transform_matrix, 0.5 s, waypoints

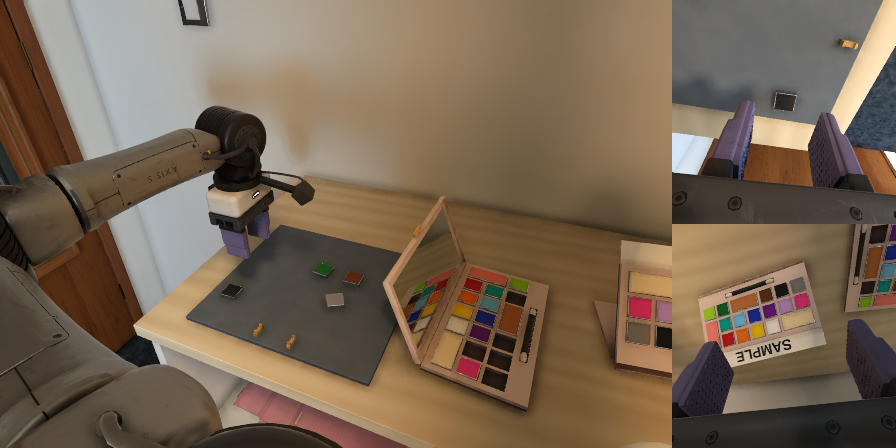R 515 -51 1088, 0 0 -100, 0 100 0, 94. L 447 544 913, 0 0 -100, -100 -1 0, 47. Base. Camera 11 182 1290, 76 36 -54, 41 -91 -3
right matrix: -1.000 0.000 0.000 0.515 0.000 1.000 0.001 -0.051 0.000 0.001 -1.000 1.088; gripper: 0.094
left matrix: 0.009 -1.000 0.001 0.447 -1.000 -0.009 -0.001 0.544 0.001 -0.001 -1.000 0.913; gripper: 0.047
base: 0.000 0.000 0.000

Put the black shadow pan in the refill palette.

right matrix: -1.000 0.000 0.000 0.515 0.000 1.000 0.000 -0.051 0.000 0.000 -1.000 1.088
left matrix: 0.018 -1.000 0.001 0.436 -1.000 -0.018 -0.001 0.586 0.001 -0.001 -1.000 0.835
